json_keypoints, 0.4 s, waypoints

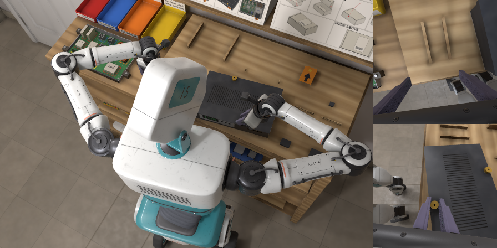R 366 -149 96, 14 43 -89, 95 -32 0, 21. L 444 224 106, 0 0 -100, -26 -97 0, 128. Base. Camera -311 -257 1448, 40 21 -89, 28 -95 -10
{"right": {"points": [348.5, -200.3, 203.0, 346.2, -142.4, 95.9, 385.0, -155.7, 95.8]}, "left": {"points": [443.5, 223.5, 225.8, 424.6, 152.4, 105.6, 463.4, 295.2, 106.1]}, "base": [0.0, 0.0, 0.000]}

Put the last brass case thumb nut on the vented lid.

{"right": {"points": [348.3, -200.5, 196.7, 348.7, -143.3, 89.7, 383.0, -155.1, 89.7]}, "left": {"points": [443.6, 223.3, 225.7, 424.7, 152.3, 105.5, 463.5, 295.0, 106.0]}, "base": [0.1, 0.1, 0.000]}
